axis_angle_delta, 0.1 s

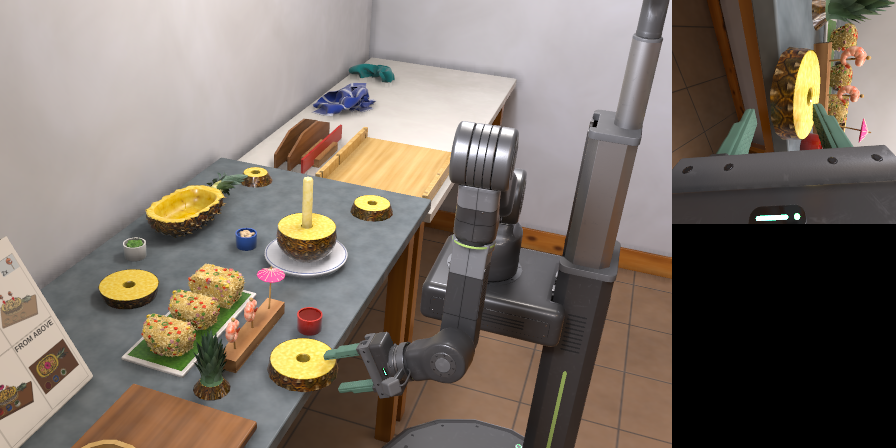R 245 427 870, 90 0 -44, 44 0 90, 63. Base. Camera -130 1545 1807, 29 -83 -47, -93 -35 4

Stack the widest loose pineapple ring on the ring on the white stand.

position: 0.6 -0.1 -0.5; rotation: 0.01 -1.00 0.00 13.1
base: 0.0 0.0 0.0
